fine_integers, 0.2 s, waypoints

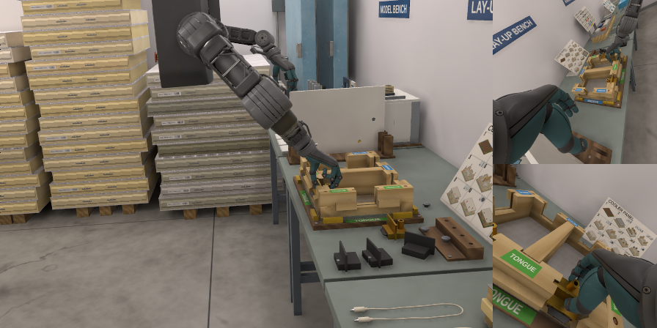R 411 -208 96, 1 0 -100, 99 -11 1, 31, tips 15 20 124, 25 66 126, 6 66 125, -10 43 56. L 412 334 345, 0 0 -100, -64 77 0, 53, tips 15 -13 124, 23 -80 125, 6 -81 126, -10 -40 66. Base. Camera -64 -1671 657, 14 94 -30, 98 -16 -6
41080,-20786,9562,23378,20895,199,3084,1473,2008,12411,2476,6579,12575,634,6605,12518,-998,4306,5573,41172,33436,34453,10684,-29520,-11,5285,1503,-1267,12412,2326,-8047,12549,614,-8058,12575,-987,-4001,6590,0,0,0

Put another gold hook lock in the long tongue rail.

41086,-20796,9637,23430,20949,13,5431,1474,1060,12417,2422,8106,12485,632,7997,12521,-998,4156,6023,41171,33432,34454,10685,-29519,-10,5243,1518,-1234,12414,2329,-8028,12548,616,-8042,12573,-987,-4001,6600,6,-9,0
